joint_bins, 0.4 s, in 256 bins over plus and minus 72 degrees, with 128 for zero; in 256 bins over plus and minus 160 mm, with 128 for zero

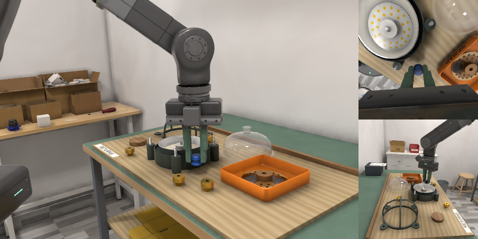R joints -12 45 82 0 53 -71, 588 47 53, 0 0 -100, 99 -11 0, 20. Torso joints 413. Camera 616 -608 298, -9 97 -24, 100 8 -5

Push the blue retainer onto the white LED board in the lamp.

117 120 129 128 136 138 0 128
